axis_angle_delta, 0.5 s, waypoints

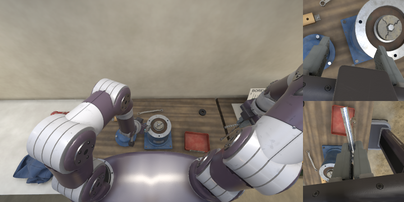R 269 -396 480, 0 0 -100, -98 -21 0, 9. L 369 47 260, 47 -23 -85, -45 -89 -1, 80. Base. Camera 12 -3 1060, 55 -1 -84, -1 -100 0

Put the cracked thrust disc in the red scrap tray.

right position: 0.0 0.0 0.1; rotation: 0.84 -0.54 -0.02 0.1; gripper: 0.0
left position: -0.2 -8.3 0.2; rotation: -0.04 0.00 -1.00 10.2; gripper: 7.9
base: 0.0 0.0 0.0
